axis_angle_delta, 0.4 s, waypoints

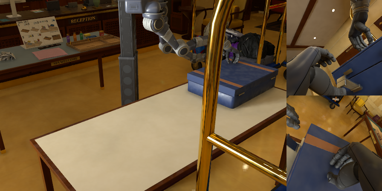R 615 149 147, 5 4 -100, 86 51 6, 18, tips 15 31 123, 21 64 125, 4 64 125, -12 65 122, -28 67 109. L 565 299 115, 85 -41 -33, -30 14 -94, 71, tips 15 -4 124, 21 -89 126, 4 -90 125, -12 -90 121, -27 -91 109. Base. Camera 238 -1960 866, -12 89 -43, 99 12 -2

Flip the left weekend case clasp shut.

right position: -0.5 -0.6 -2.6; rotation: -0.81 0.53 0.27 1.4; gripper: 4.0; thumb: -0.7 -2.2 0.3; index: 0.0 0.0 0.0; middle: 0.0 0.0 0.0; ring: 0.0 0.0 0.0; little: 0.0 0.0 0.0
left position: 0.3 -0.2 0.9; rotation: -0.14 -0.99 0.02 0.5; gripper: 6.9; thumb: 0.0 -0.1 0.0; index: 0.0 0.0 0.0; middle: 0.0 0.0 0.0; little: -0.1 0.0 0.0
base: 0.0 0.0 0.0
